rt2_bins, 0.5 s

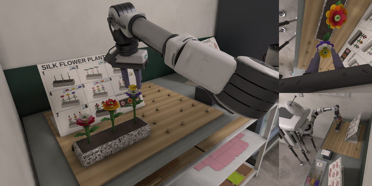R 568 353 220, 12 -17 -98, 83 56 0, 34. Base. Camera 73 671 443, 75 -52 -40, -58 -81 -4

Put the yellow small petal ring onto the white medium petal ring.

0 128 128 121 128 128 128 142 128 128 128
